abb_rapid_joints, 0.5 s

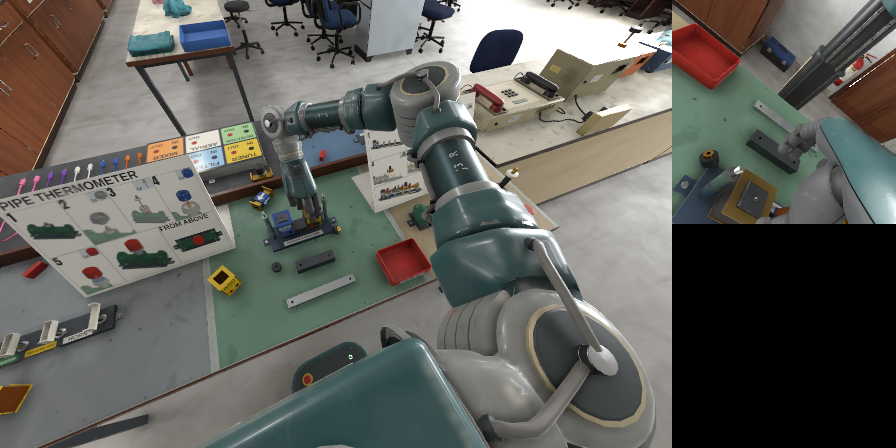R joints 93 26 -114 72 -54 96 42, 503 -120 149, 0 1 -100, -100 4 0, 70, tips 15 4 124, 23 89 126, 6 89 126, -10 40 66, -22 39 59. Torso joints 798. Base. Head -24 57. Camera 118 -31 656, 49 -22 -84, -41 -91 0
MoveAbsJ [92.9,26.4,-114.2,71.9,-54.2,96.2,42.0], vmax, fine, tool0;
g_MoveTo 69.7;
Set_thumb [14.9,4.3,124.5];
Set_index [23.4,88.9,126.1];
Set_middle [5.8,89.0,125.7];
Set_ring [-9.9,40.2,65.6];
Set_little [-21.7,39.3,58.8];
Set_torso [798.3];
Set_base [0.0,0.0,0.0];
Set_head [-24.1,57.3];

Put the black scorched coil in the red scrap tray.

MoveAbsJ [87.1,23.0,-115.2,63.4,-56.9,94.3,36.8], vmax, fine, tool0;
Set_thumb [15.0,4.4,124.5];
Set_index [23.4,88.9,125.1];
Set_middle [5.7,89.2,125.8];
Set_ring [-10.0,40.2,65.7];
Set_little [-20.7,39.1,59.6];
